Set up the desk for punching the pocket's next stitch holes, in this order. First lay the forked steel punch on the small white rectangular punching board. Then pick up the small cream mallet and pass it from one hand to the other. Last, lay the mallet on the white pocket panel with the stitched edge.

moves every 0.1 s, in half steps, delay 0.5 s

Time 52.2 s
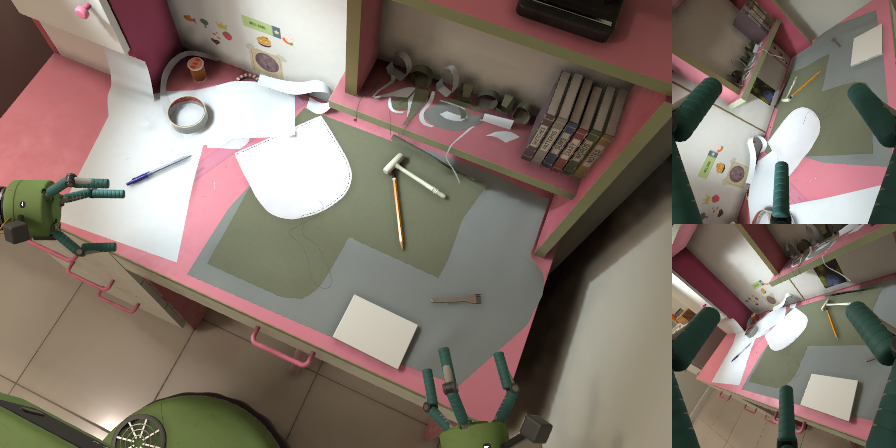C566 R541697286487507599599508512102e504741205 L420702342599512506502531405102e342749300

hold
R500504500 L500504500
R500516500e500516500 L500516500e500516500
R500534500e500534500 L500534500e500534500
R500552500e500550500 L500552500e500550497
R500566500e494558500 L500566500e501558492
R500566500e493560501 L500566500e499558490
R500562500e496558501 L500560500e500556494
R500554500e500554500 L500552500e500554500
R500552500e502552499 L500552500e500554503
R500552500e502554499 L500554500e498554501
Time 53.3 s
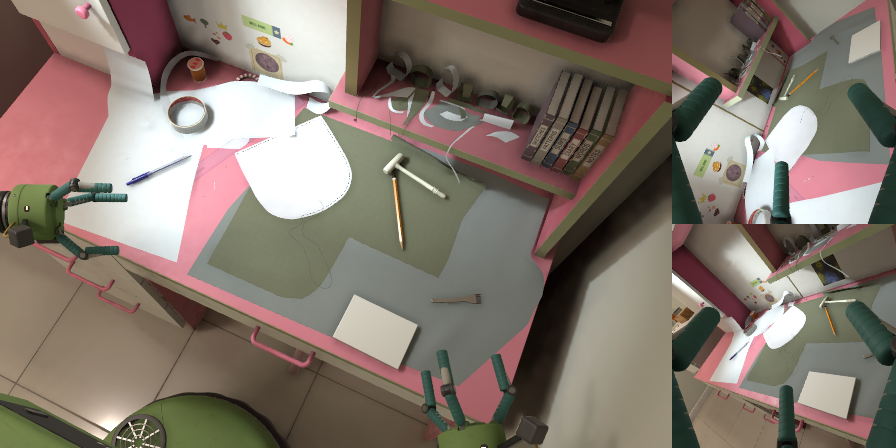C566 R541704286487507599599508512102e504748205 L420709342599512506502531405102e342756299

R500552500e503554500 L500554500e500554503
R500550500e503552500 L500550500e500554506
R500540500e508548501 L500540500e501550513
R500526500e508532501 L500526500e499534511
hold
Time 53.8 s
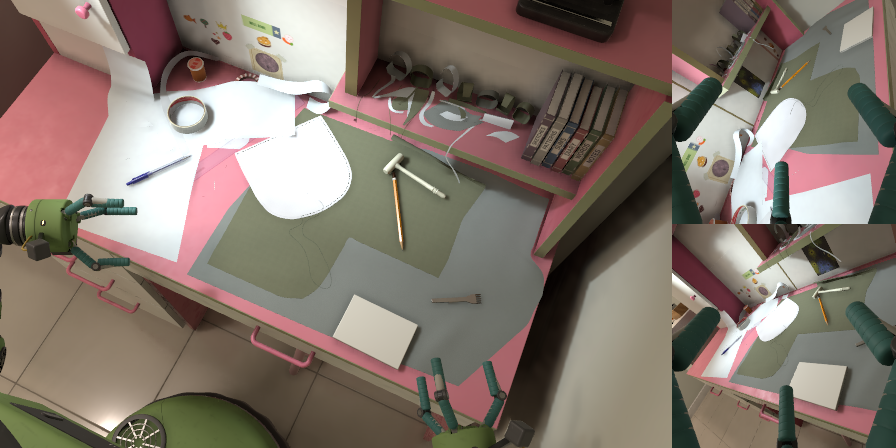C566 R541717286487507599599508512102e503760205 L420721342599512506502531405102e342768298

hold
hold
hold
R509514513492502497460 L500500500500500500460
R519528528485506492460 L500500500500500500460
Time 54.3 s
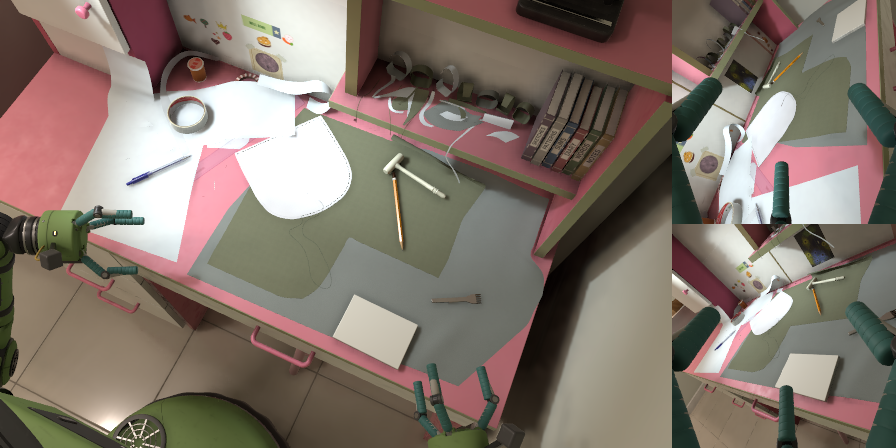C566 R541724286487507599599508512102e504768205 L420729342599512506502531405102e342776300

R534548548474510486460 L500500500500500500460
R541560559467514481460 L501500502500500500460
R548568567460516479460 L500500500500500500463
R548568567459516477473
R545566567459516477500 L500502500
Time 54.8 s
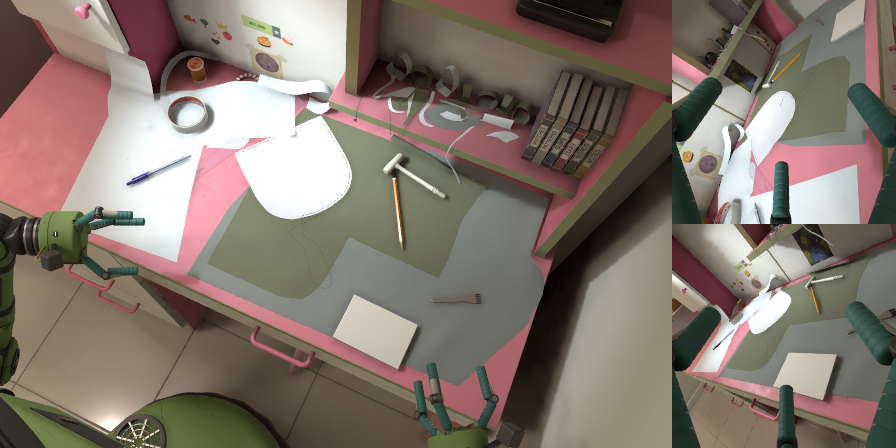C566 R543726288489512599599506510075e506768205 L419729342599512506502531405083e342776300

R541562565459518477500
R537556563459518477500
R533552562459518477500e552444532
R529546557459516477500e551444543 L500500500
R523542554459516477500
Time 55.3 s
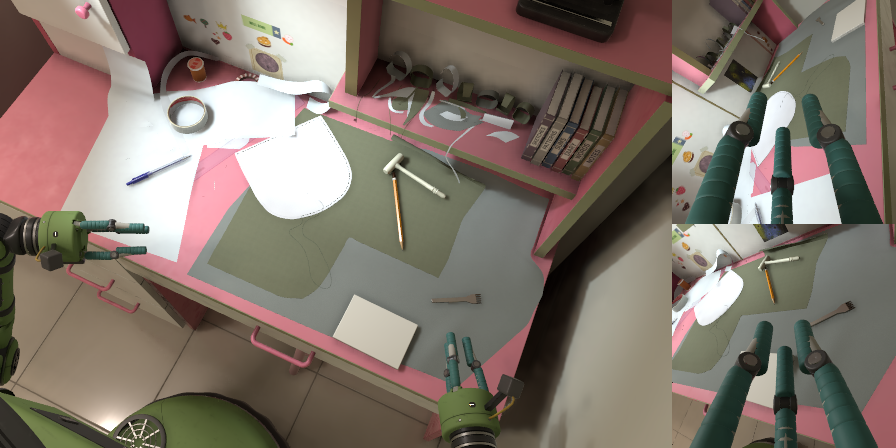C566 R552740302503539592600492500021e514760205 L419729342599512506502531405034e342776300

R517534546459518477500
R511526540459518477500
R505518533459518477500
R501512528459516477500
R493506525459516477500
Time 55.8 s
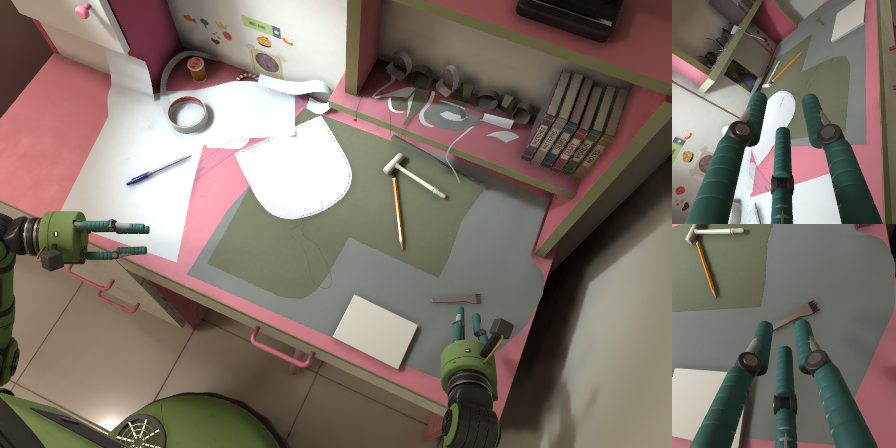C566 R558749314519560578597477494021e525748212 L420729342599512506502531405034e342776300

R490502522459516477500
R485496519459516477500
R481494514459516477500e498472589
R479490513459516477500e500458582
R478490511459516477500e500448579
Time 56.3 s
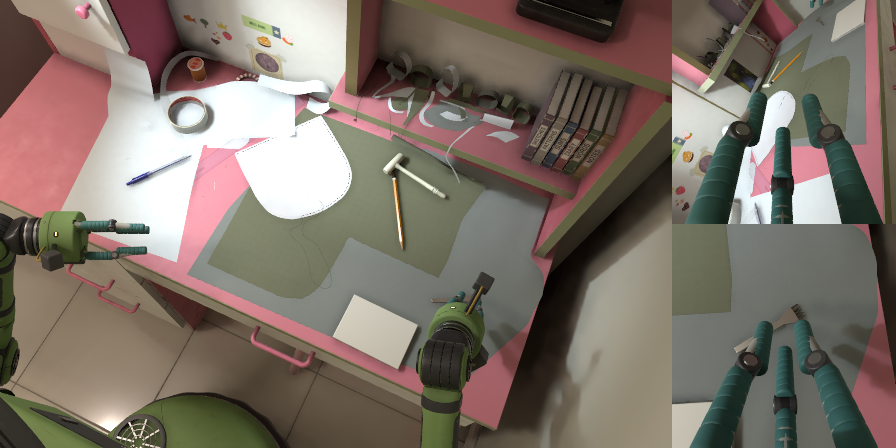C566 R559754321539576551591458492021e530742228 L420729342599512506502531405034e342776300

R478488511460516479500e496448578
R479490510462516480500e489454576
R483490507469512482500e487464562
R488492505475508487500e488472547
R494496502485504492500
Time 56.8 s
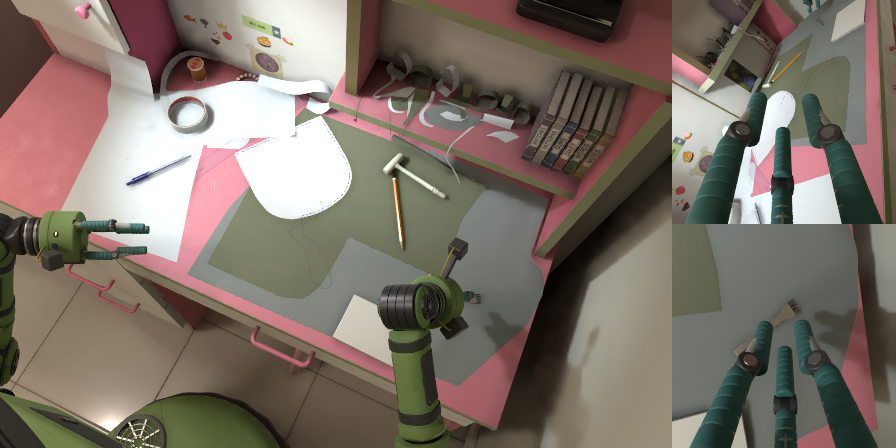C566 R555752324555580525583444496021e530736246 L420729342599512506502531405034e342776300

R496498501
R498500501
hold
hold
R508516501e503498492
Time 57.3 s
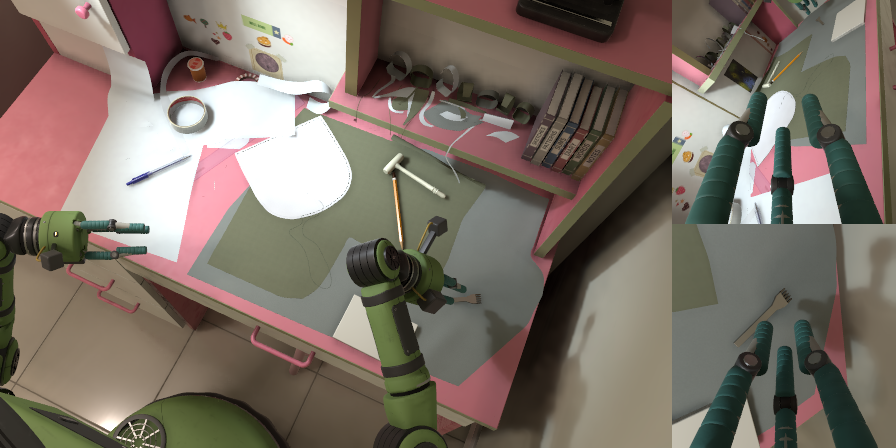C566 R552751325565576503576435503021e528728258 L420729342599512506502531405034e342776300

R518534500e508494485
R527550500e510492481
R530554501e510492484
R525550502e508492485
R518546503e508488488
R511538501e506490489
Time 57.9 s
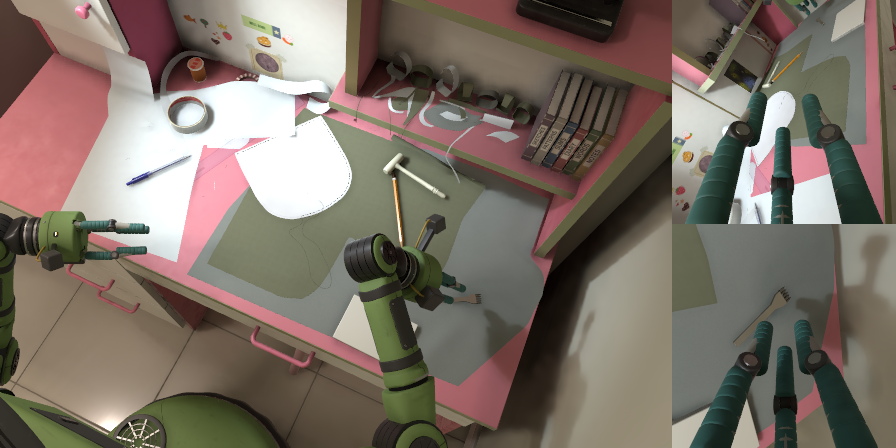C566 R553752326566575502575434504021e528728258 L419729342599512506502531405034e342776300

R507532499e503496495
R503520500e502500493
hold
hold
hold
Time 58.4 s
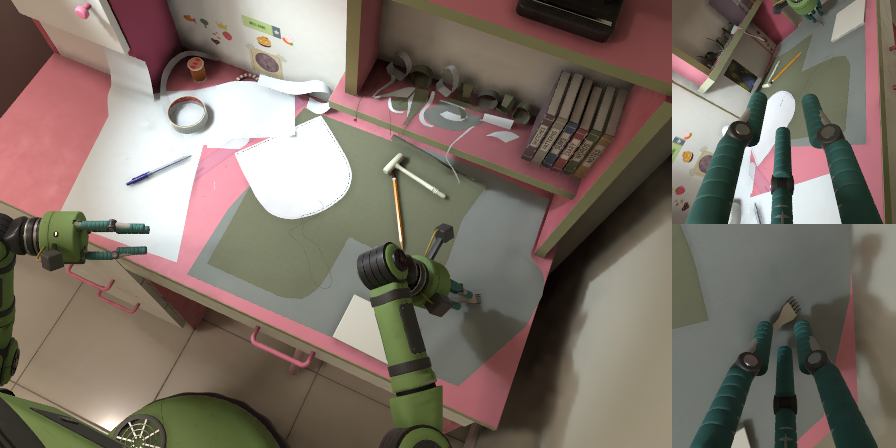C566 R558763326566575502575434503021e530726256 L420729342599512506502531405034e342776300

R502510499498498501479
hold
hold
hold
hold
hold
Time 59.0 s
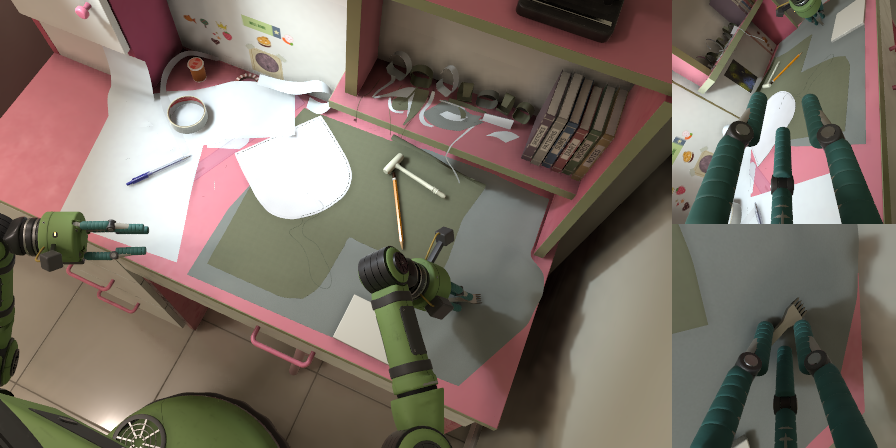C566 R558764326566575503575434503021e530725255 L419729342599512506502531405034e342776300

hold
R502506499
hold
hold
hold
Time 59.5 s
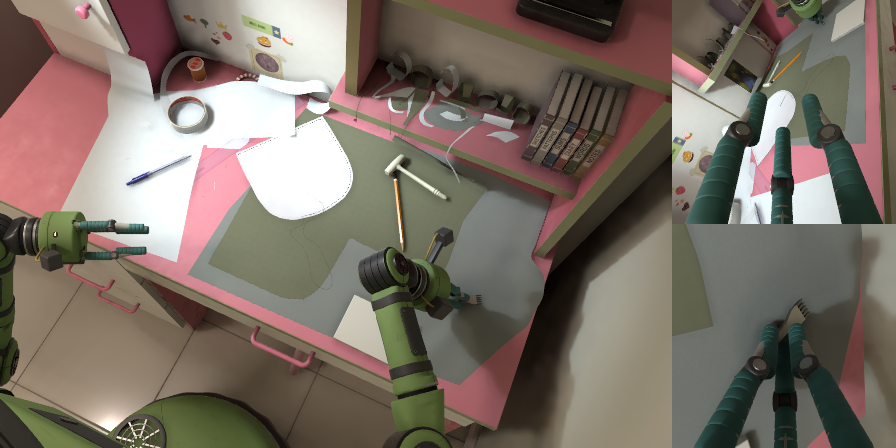C566 R558765326566575503575434504009e530725255 L419729342599512506502531405034e342776300

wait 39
R502502499
R497486500e503486500
R487466498e506470500
R460452487500498500500e510456494
R428450475e512450487
R402462464500496500500e511450488
R391474457500494500500e508444493
R385482454498494501500e504442502
R383486454498494501500e499440508 Le500500503
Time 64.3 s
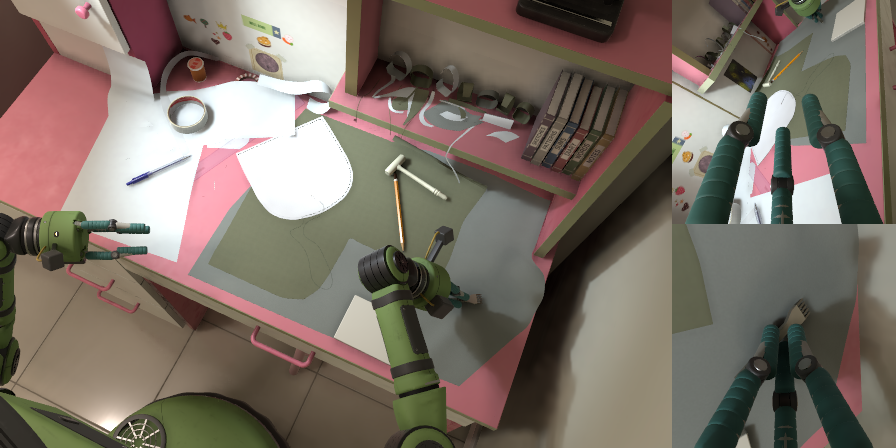C566 R556761326566575503575434504009e531722255 L420729342599512506502531405034e342776300

R383488454498494501500e493438517
R391494457498494501500e489440523
R421518468e489456523
R456542480498498501500e490476519
R485554492e493492514
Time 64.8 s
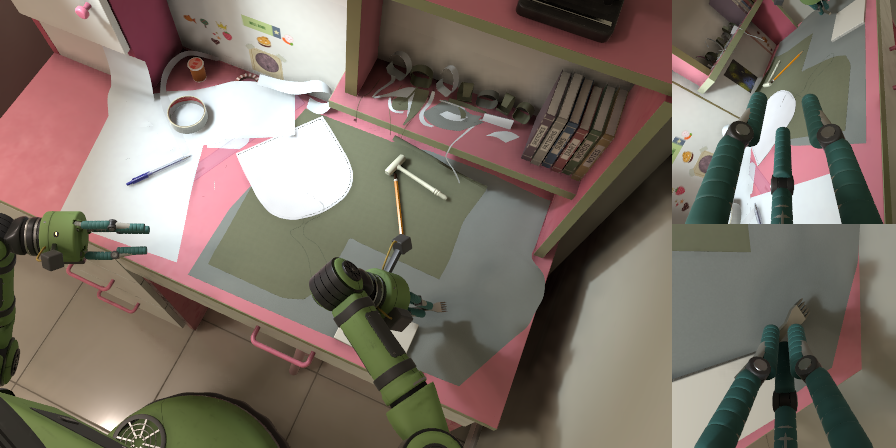C566 R534755317566575507575434507009e533711253 L420729342599512506502531405034e342776300

R497548497e495498510
R500528500500498500500
hold
hold
hold
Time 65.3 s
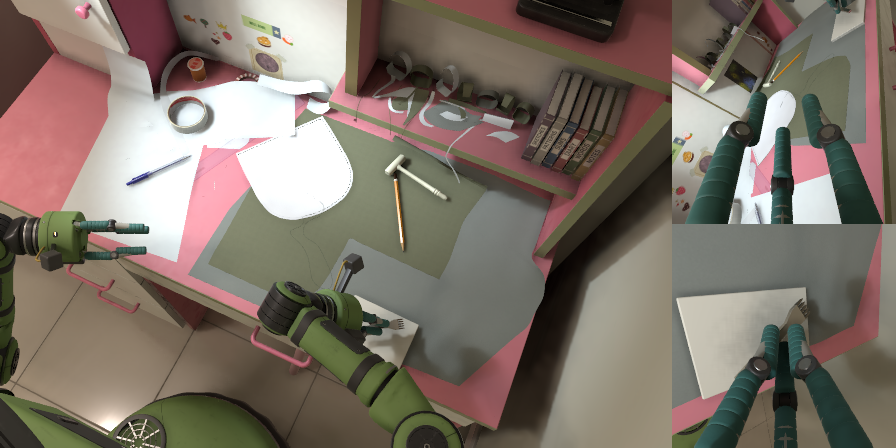C566 R520759311565575508575434509009e531703257 L420729342599512506502531405034e342776300

hold
hold
hold
hold
hold
hold
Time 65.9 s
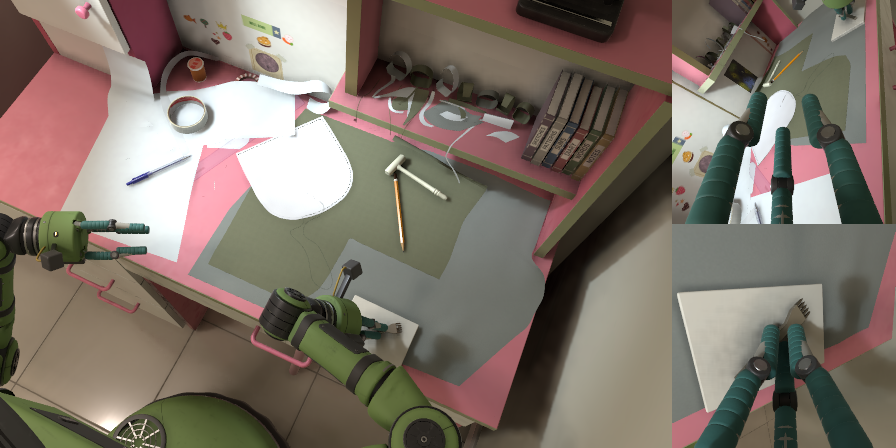C566 R520762311565575509575434510009e530703258 L420729342599512506502531405034e342776300

hold
hold
R500500500500500500511
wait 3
R500500500
R496484501e495484504
R491464505500498500500e493462504
R492452533500488494500e483456520
R494452569499476490500e475462535
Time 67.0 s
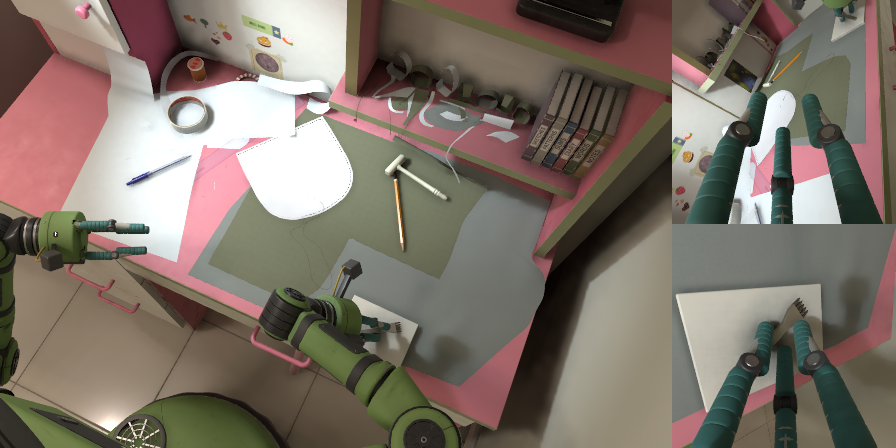C566 R520762311565575509575434510020e530703258 L420729342599512506502531405034e342776300

R499466602500466484500e470476548
R502476618500462482500
R502484623499458480500
R503484625500458479500
R501486626500456479500
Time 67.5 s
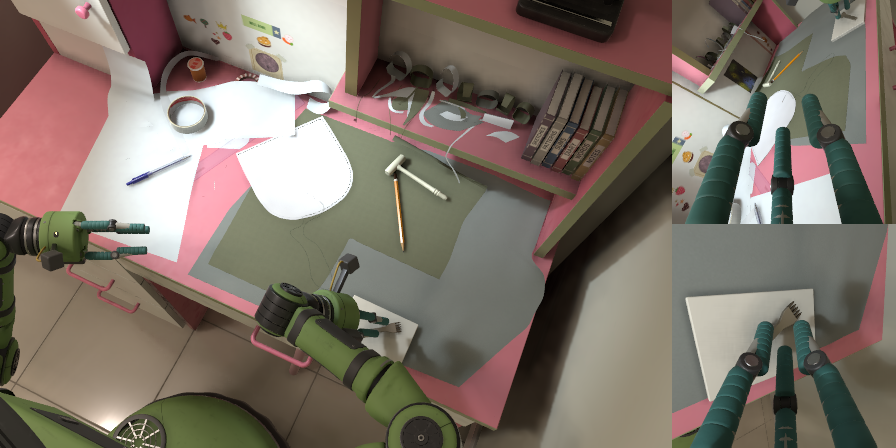C566 R518756315566574512573433514020e528697260 L420729342599512506502532405034e342776300

R503486628501456480500
R501488626500456482500
R503488625500456482500
R503490628500456479500
R506494628501456480500e466508537
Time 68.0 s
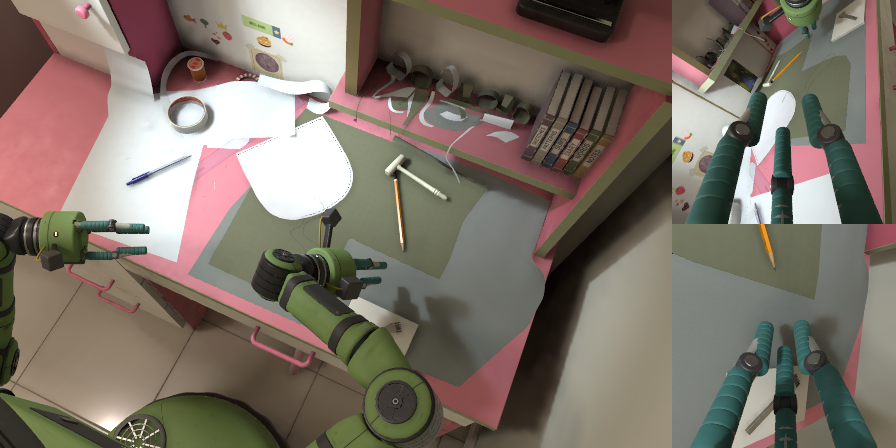C566 R519752343570564533554423535020e522695271 L420729342599512506502531405034e342776300

R509504625500460482500
R515514617500464484500
R516524595501474489500
R518530566501482492500
R513524536502490496500
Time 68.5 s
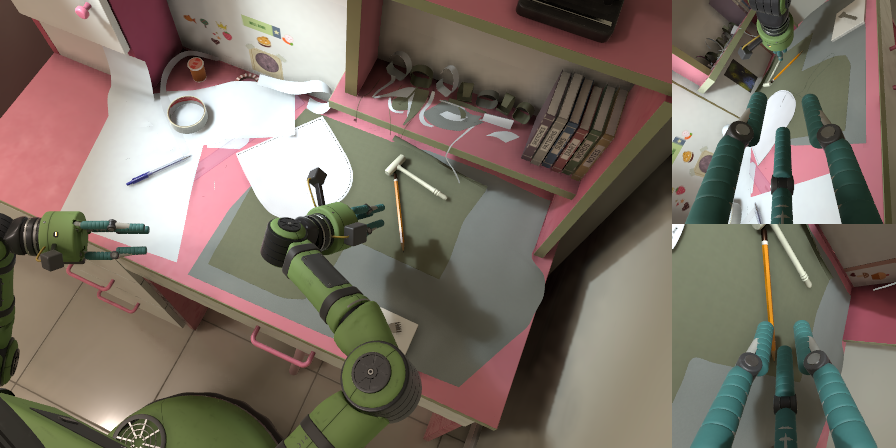C566 R520750369565555553530418548020e515696279 L420729342599512506502531405034e342776300

hold
hold
hold
R513504515500500500510
R525508531
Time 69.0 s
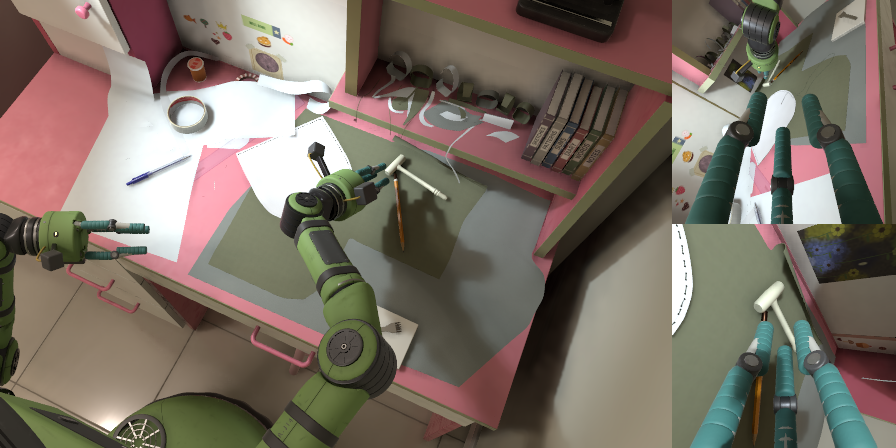C566 R522753385560551562517416552020e508702286 L420729342599512506502531405034e342776300

R536512548
R539514554
R540516552
R539518548
R529524536
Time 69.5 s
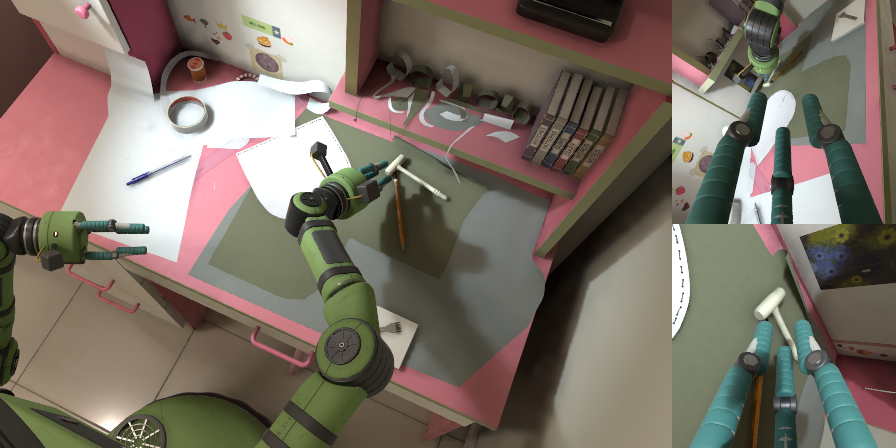C566 R524754387559550563517416552030e507704287 L420729342599512506502531405034e342776300

R518530524
R509534513
R505532506
R503522503
hold
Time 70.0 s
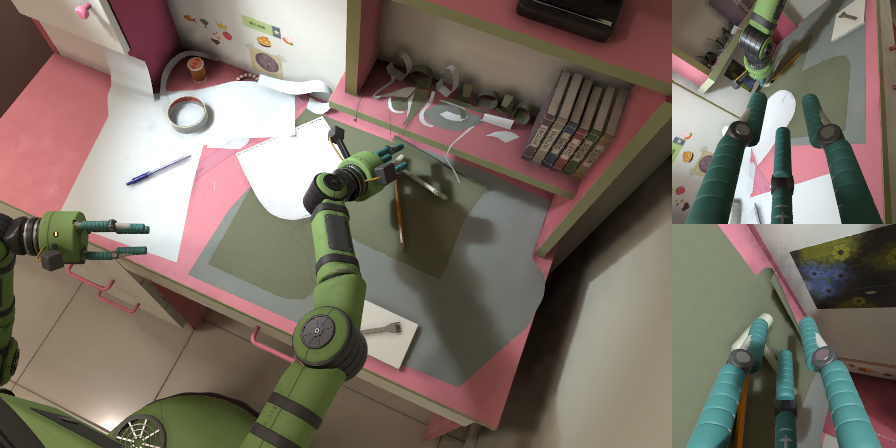C566 R532758397559551563517416552030e497712294 L420729342599512506502531405034e342776300

hold
hold
R500506500500500500470 L501500502500500500503
L501500502500500500503
hold
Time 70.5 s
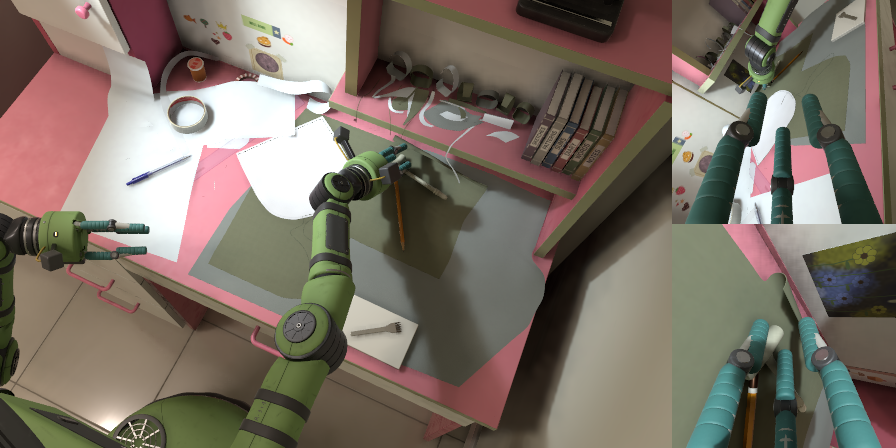C566 R533763399559550563516416551030e492717296 L419729342599512506502532405034e342776300

hold
hold
hold
hold
hold
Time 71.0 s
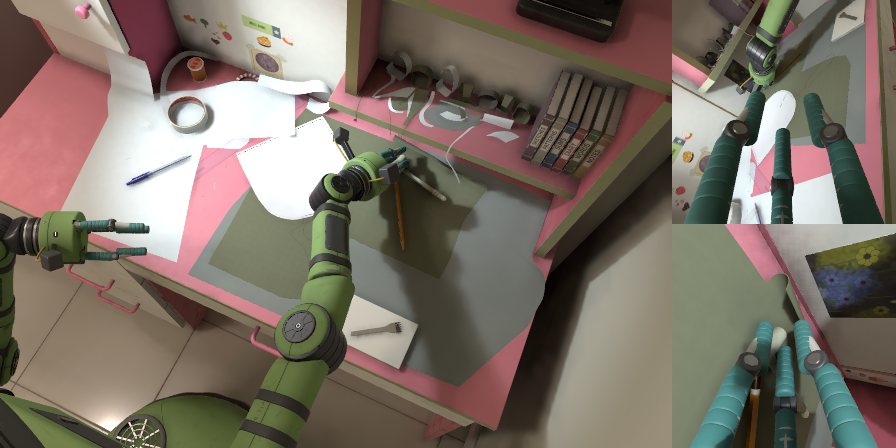C566 R533763399559550563516416551020e493718296 L420729342599512506502532405037e342776300

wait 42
R500498500
R497482497
R495462488500500503500
R485448468499500508500
R475446447500498516500
R464456425500498524500
R456462411502496533500
R451466407500496540500
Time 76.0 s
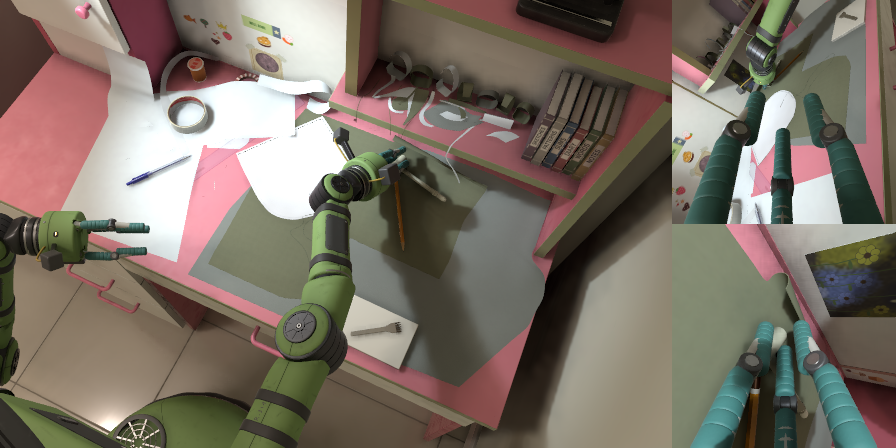C566 R533762399559550563516416552020e495716295 L420729342599512506502531405037e342776300

R453468416501496544500e573454420
R458470433501496547500 L508500501503502503500
R464472447501494547500 L527500503507508505500
R465472457501494550500 L550502509515514508500
R469470461500494548500 L573500513521520511500
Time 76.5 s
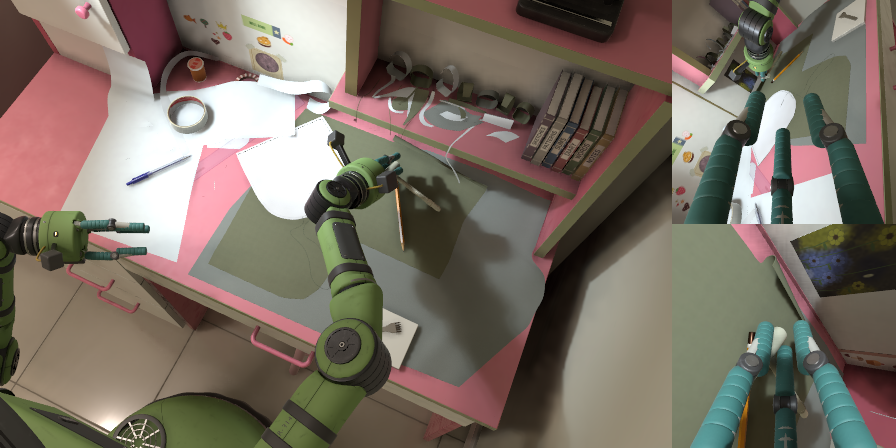C566 R527753386551557564527419551020e514702281 L420729342599512506502531405037e342776300

R470470465501494550500 L590500515526524514500
R470470468501496547500 L597500516529526515500
R472470471502496548500 L602500517530528516500e572458583
R472470474501494547500 L604500518530528516500e580454579
R473470476501494547500 L604500518531530518500e586446574
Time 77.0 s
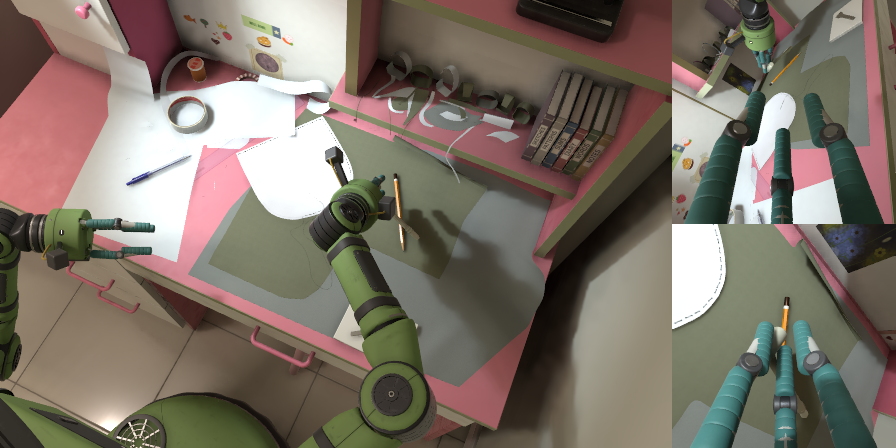C566 R519747373528570566550431552020e524697268 L425729343599514502496536407037e345774306

R473470476503494546500 L604500518531530518500
R473470476503496546500 L602500517530530516500
R473472476501494547500 L602500517530528516500
R475470474501494547500 L604500518530528516500
R476470476501494547500 L604500518532528515500
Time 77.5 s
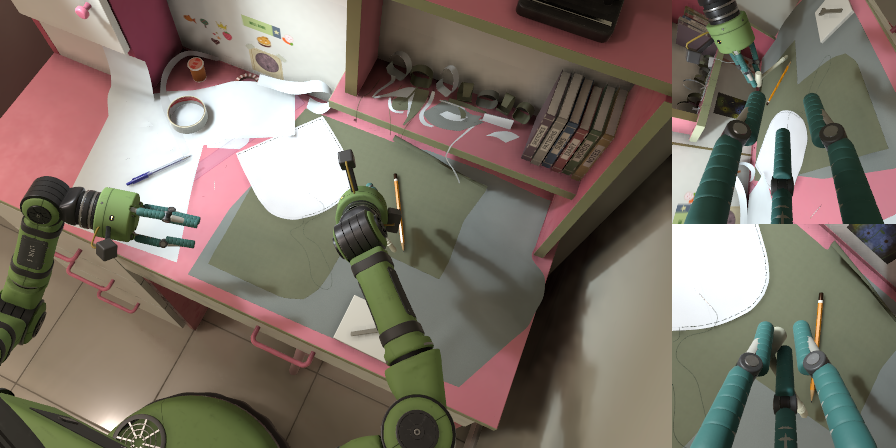C566 R513741367501574567569451553020e529698260 L445729346596526487474552419037e359765323

R476468476503496546500 L601500518530528516500
R477470477503496546500 L597500516529526515500
R479472479503496540500 L584500514526524514500
R483478483501496531500 L567500513522518510500
R488486489500496521500 L545500509514512507500
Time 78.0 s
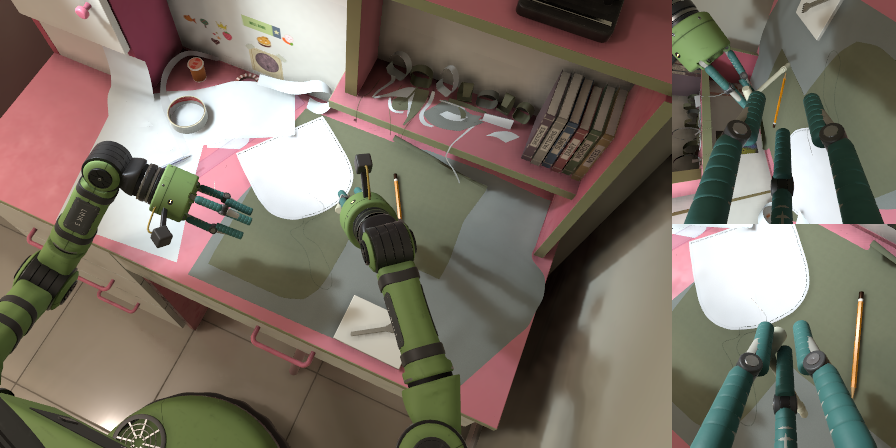C566 R507734362474569568579475556020e532702253 L466729350587541474452563439037e377750334

R493492495 L524500506
L510500502503502500500
hold
hold
hold
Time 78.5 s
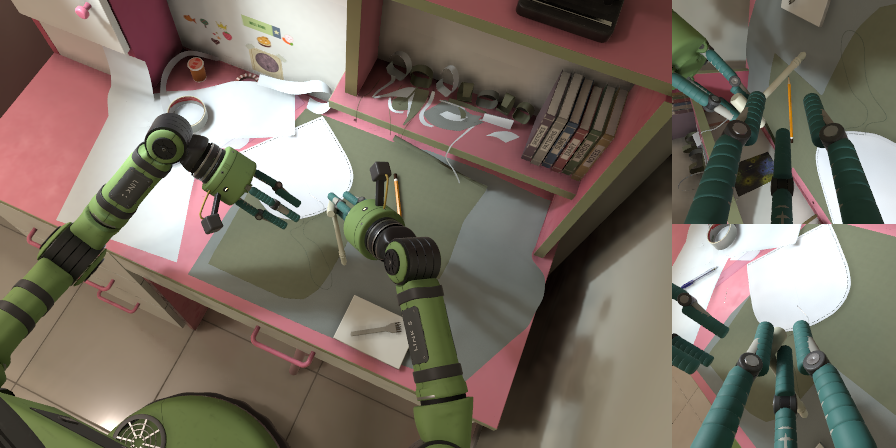C566 R503728357453557568582498558020e534706249 L485729353577556469436567462037e392735337

hold
hold
hold
hold
hold
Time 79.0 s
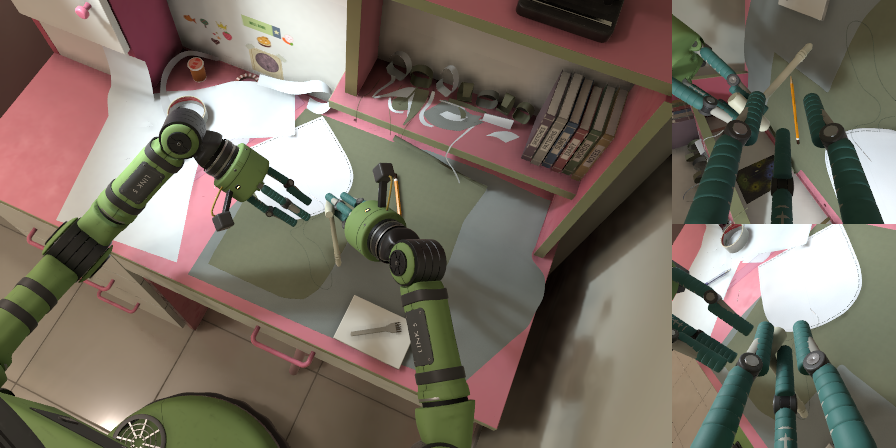C566 R503728357452556567581500558020e534706249 L486729354577556469436568464037e393733337

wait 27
L509512492497500500500
L517526483
L527542473496500498500
L532548470495500497500e514540477
L533550468493500495500
L533548471493498495500
L534540475
L534530481
L533516489499500498500
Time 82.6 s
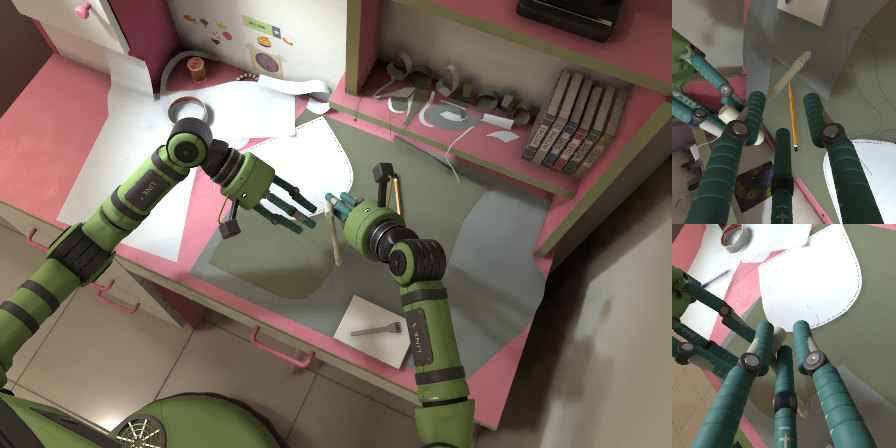C566 R503728357452556567581500558020e534706249 L490735350577554467436567462037e394737335

L530508495
L520502499
hold
hold
hold
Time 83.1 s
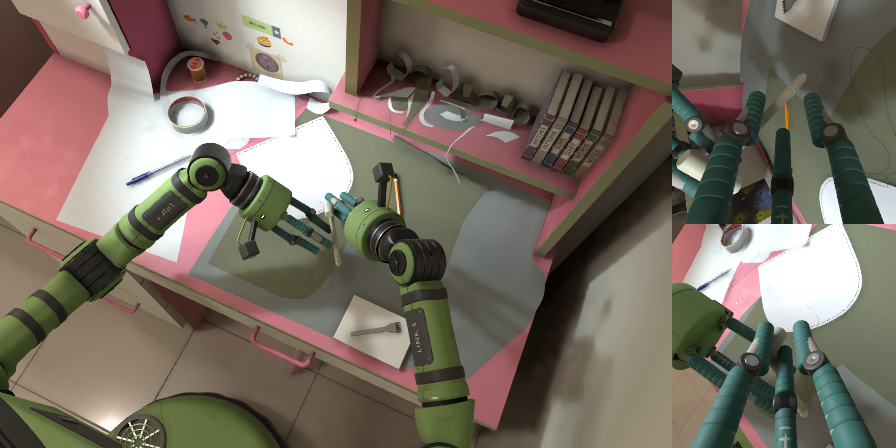C566 R503728357452556567581500558020e534706249 L497742345578552466438567460037e398742331

hold
L500500500500500500463
hold
hold
hold
L500500500
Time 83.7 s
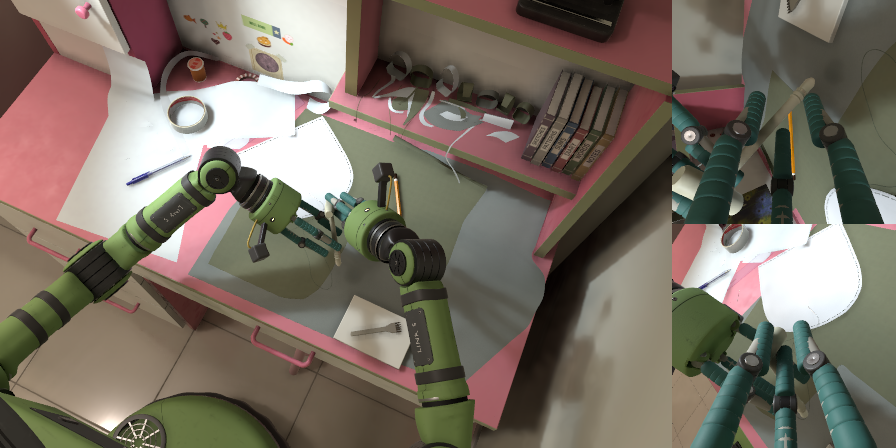C566 R503728357452556567581500558020e534706249 L499742345579552466438567460037e400741331

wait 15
R500500500501500502510
R500500500501500502509
hold
hold
R506498498
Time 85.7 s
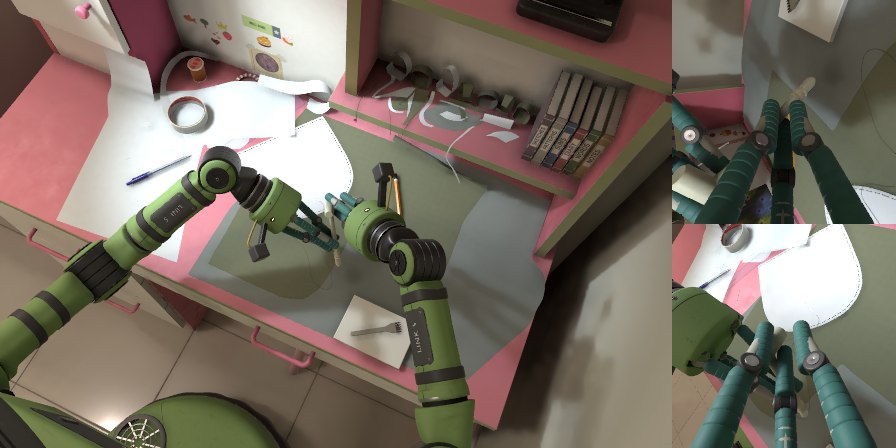C566 R503728357452556567581500558020e534706249 L499742345579552466438567460011e400741331

R524494495e502494493
R544486483
R559472464
R557464450 L500502503498498501500
R549464449 L498502507491492502500
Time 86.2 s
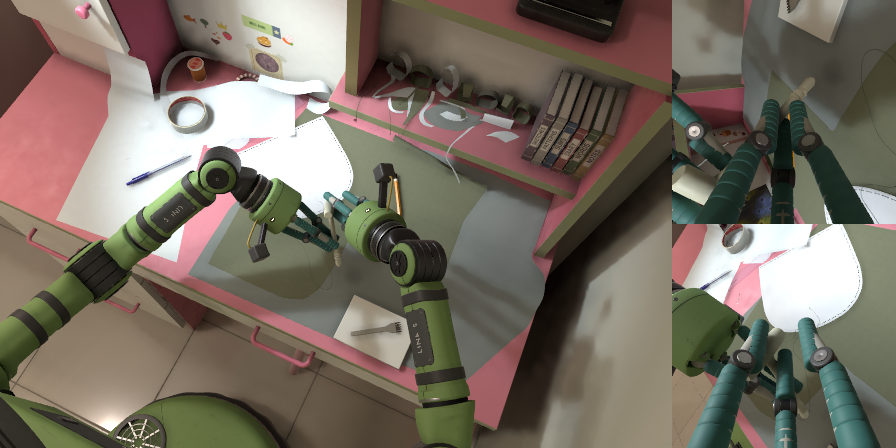C566 R503728357452556568581500558029e534707249 L499742345579552466438567460011e400741331

R532472461 L498502513483484502500
R516484478499500498500 L495502518474478501500
L496504522470474502500
L494504524467470502500
R500500500 L494504527466468503500
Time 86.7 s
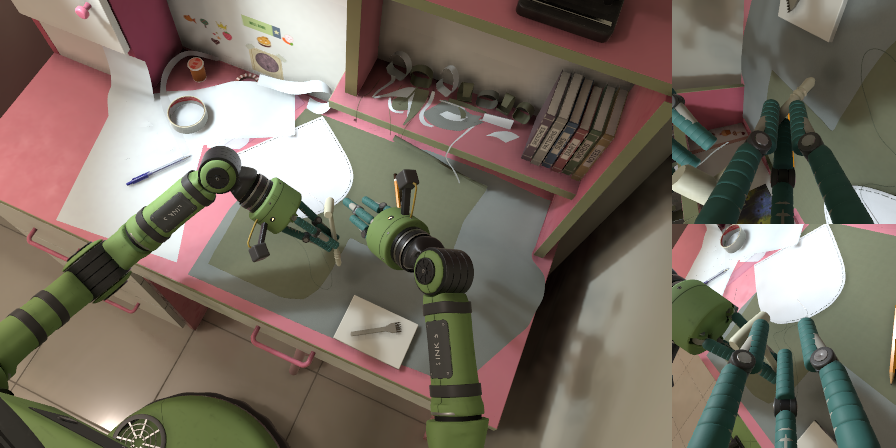C566 R513723350452555568581500558029e536705243 L499743346579552466438567458011e400741331

L494504527464468502500e491528492
L492506528463468503500
L494506527463468503500
L494504527463466503500
L492504528464466502500
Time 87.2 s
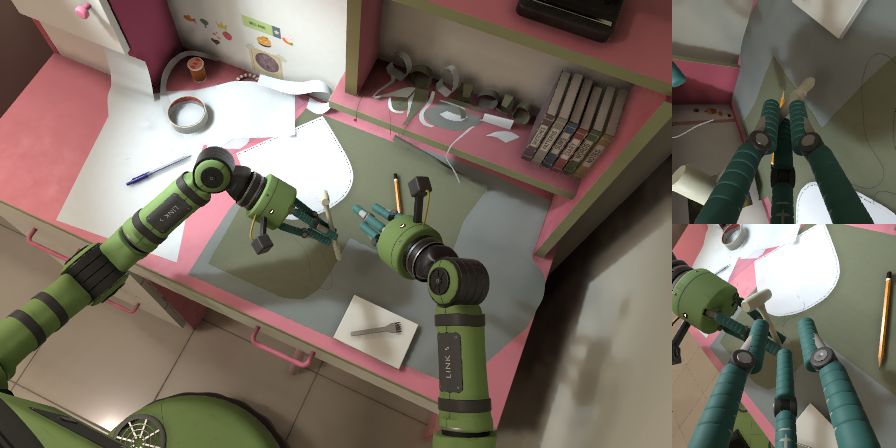C566 R515721347452556567581500558029e536704241 L498743350584546472449553432011e397744330

L492506528464466502500
L492506528464468502500
L492506528464468505500
L494506527464468505500
L492506528464466505500
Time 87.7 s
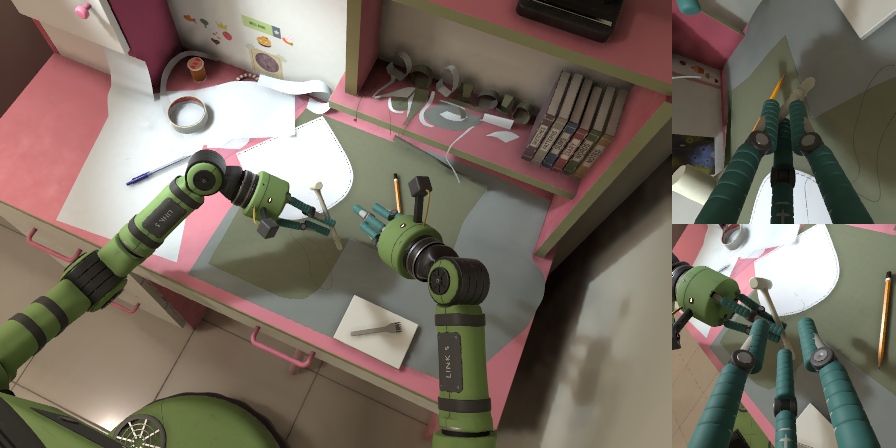C566 R515721347452556567581500558029e536705241 L497744355589542480465533413011e395749328

L494506527464466502500
L492506528464466502500e502514487
L492508528463468503500e505512488
L494506527463468503500
L492506528463468503500
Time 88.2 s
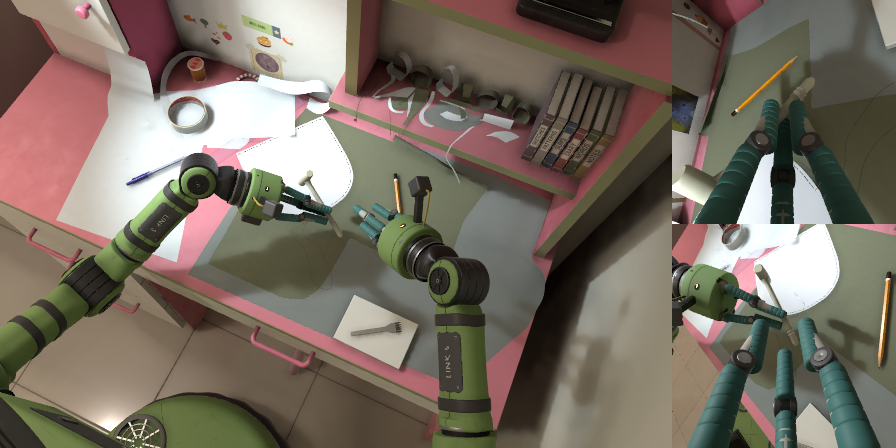C566 R515721347452556567581500558029e536705241 L495746362591540492489505401011e394752327

L492506528464466502500
L492506528464466502500
L492506528466466503500
L492506528464468505500
L492508528463468503500
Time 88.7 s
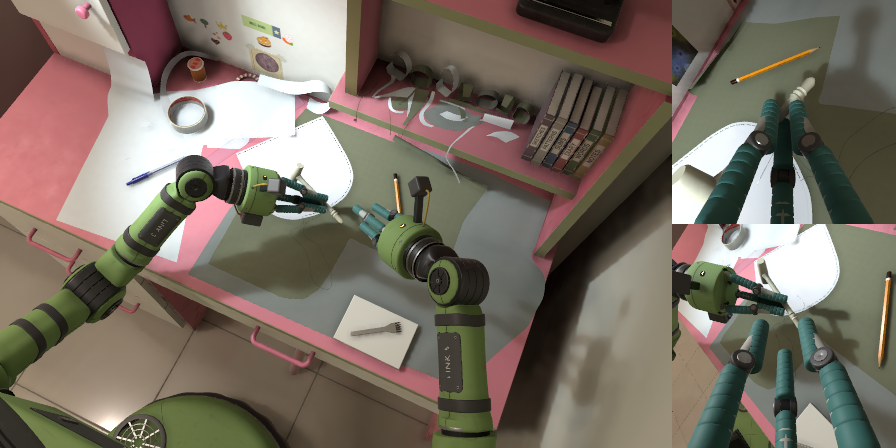C566 R515721347452556567581500558029e536705241 L494747367591541501510482402011e394755325

L492508528463468503500
L491508526463466503500
L491506526464466505500
L491506526464466505500
L491506526464468502500e522490494
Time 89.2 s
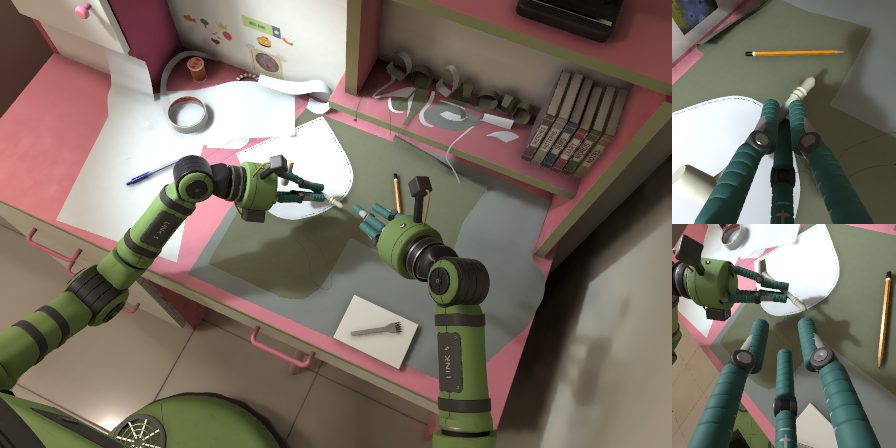C566 R515721347452556567581500558029e536705241 L492748373589545512532458415011e395755324

L492508528464468502500e517488498
L491508526464468502500e508482509
L491508526464466505500e502478514
L490508528464466505500e499476520
L491508526463466503500e499474520
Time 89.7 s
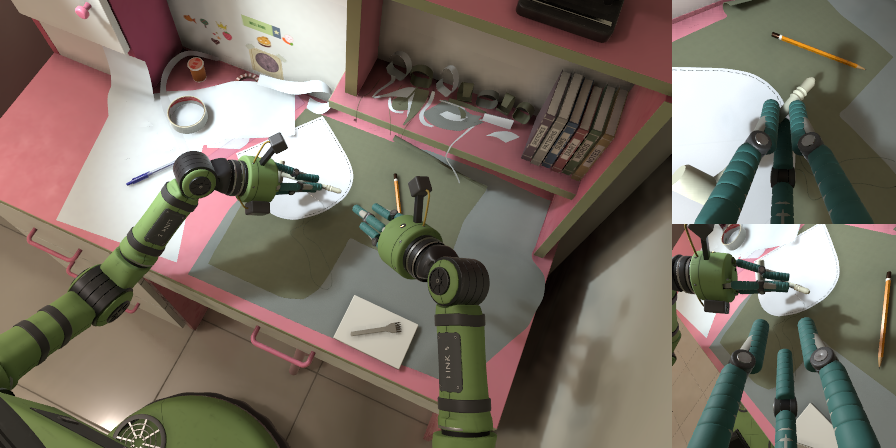C566 R515721347452556567581500558029e536705241 L490750379584551520551440439011e398753324

L491508526463466503500e503472519
L491508526463466503500e500468521
L491508526463466503500e503466519
L491510526463466503500e504464520
L492514528463466503500e503460519
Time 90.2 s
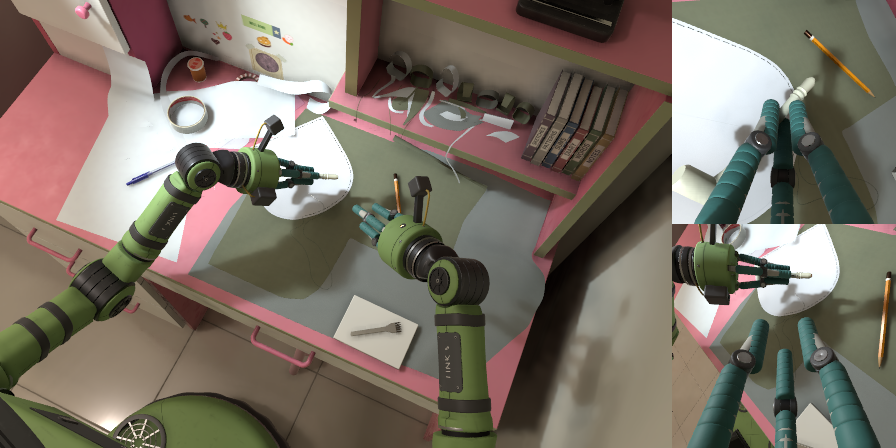C566 R515721347452556567581500558029e536705241 L488752385577559525564428473011e399749326

L494524527466468503500
L500538524473474502500
L505552517480482501500
L506554510
L504542505
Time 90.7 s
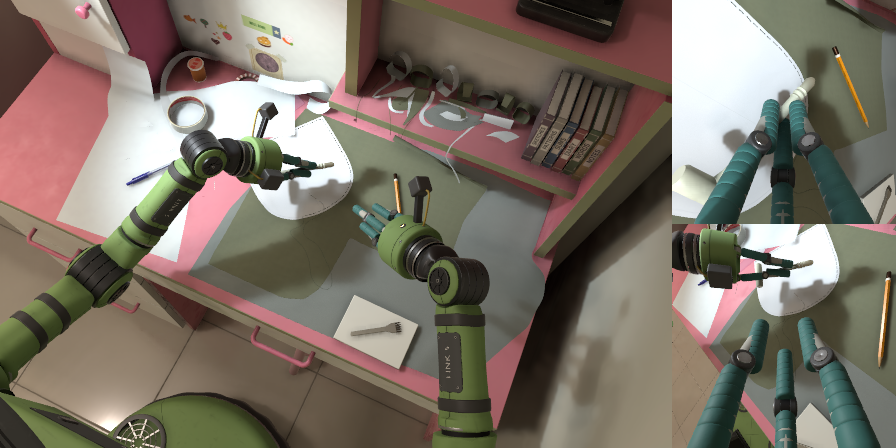C566 R515721347452556567581500558029e536705241 L487754390569568526568427509011e400742330

L501524502
hold
hold
L500502500498500501500
hold
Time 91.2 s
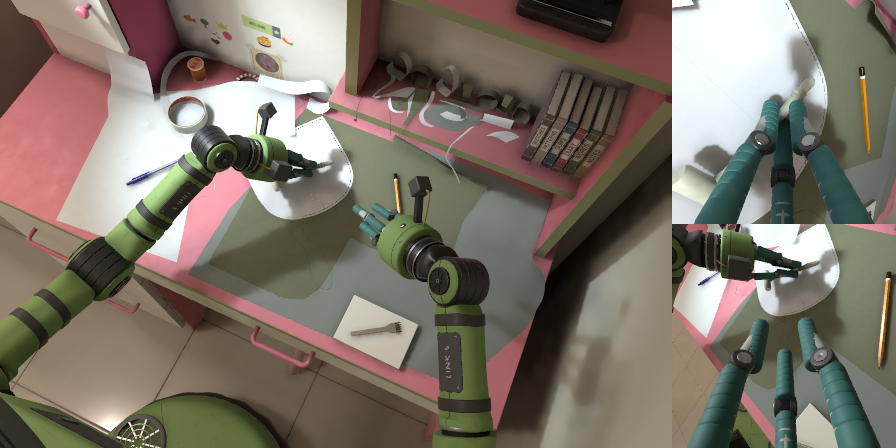C566 R515721347452556567581500558029e536705241 L487763393566571525567430524011e402739331

hold
L500502500500500500511
hold
hold
hold
L498504501
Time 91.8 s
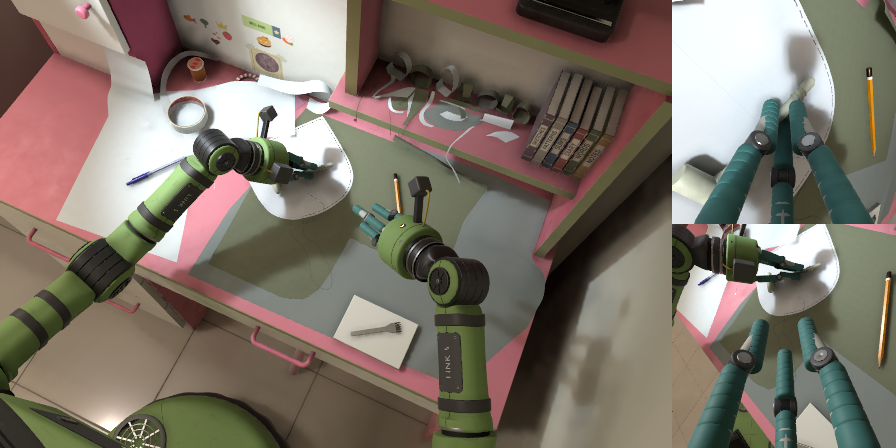C566 R515721347452556567581500558029e536705241 L487764393566571524567430525011e402739331

L494486500
L489462496
L467436489
L442418479
L418414470
